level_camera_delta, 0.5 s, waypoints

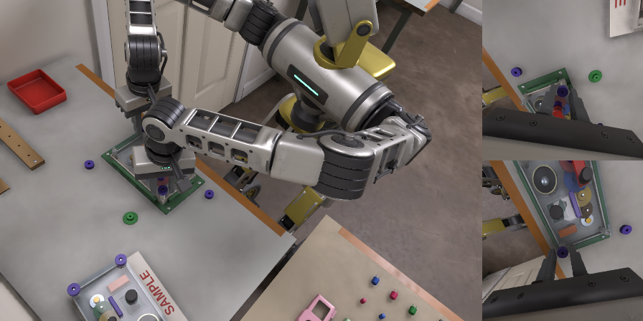R -101 681 595, 0 100 0, -76 0 -65, 26. L -40 680 430, 0 100 0, -96 0 -27, 25. Base. Camera 737, 15 78 60, 98 -18 0

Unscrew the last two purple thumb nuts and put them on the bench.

R500500500500637500500 L500500499500637500500 B500500500
